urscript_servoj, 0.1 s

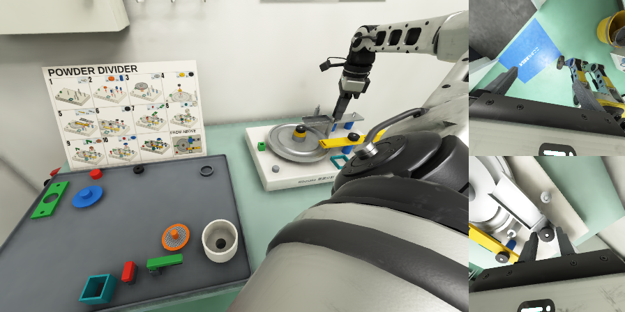R joints 31 111 -54 67 -65 79 117, 219 -703 120, 0 0 -100, 39 -92 0, 36. L joints 73 117 -53 128 -71 102 -165, 215 440 198, 0 0 -100, 0 -100 0, 110. Torso joints 441. Base. Head -47 42. Camera 97 -61 421, 51 -55 -67, -73 -68 0
servoj([0.5384, 1.9311, -0.9414, 1.1664, -1.1349, 1.3714, 2.0455]) # right
rq_move(171) # right
servoj([1.2670, 2.0387, -0.9303, 2.2260, -1.2355, 1.7723, -2.8763]) # left
rq_move(0) # left
set_torso([0.441])
set_base([0.000, 0.000, 0.0000])
set_head([-0.8227, 0.7320])

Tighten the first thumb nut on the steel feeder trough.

servoj([0.5756, 1.9223, -0.9521, 1.1678, -1.1611, 1.3849, 1.5908]) # right
set_base([0.000, 0.000, 0.0003])
